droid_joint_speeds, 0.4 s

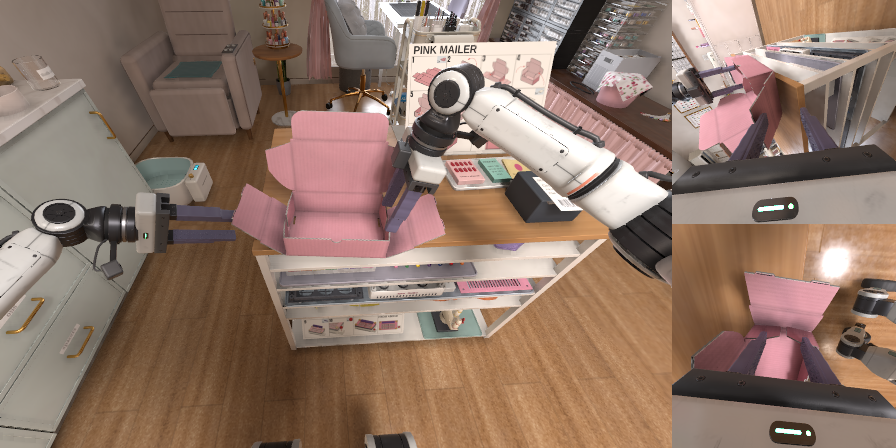R joints 70 31 -61 82 78 -96 -40, 540 -141 773, 2 21 -98, -100 8 0, 64. L joints 27 49 -27 85 112 -61 8, 539 196 752, 32 -84 -44, 3 47 -88, 60. Torso joints 214. Base. Head -3 48. Camera 148 -4 1182, 67 -4 -74, -5 -100 0

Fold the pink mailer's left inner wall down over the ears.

[0.03, 0.00, -0.06, -0.01, 0.03, 0.04, 0.01, 0.50, 0.07, 0.01, -0.11, 0.18, -0.02, 0.15, 0.20, 0.42, -0.001, 0.000, 0.000, 0.000, 0.00, 0.00]
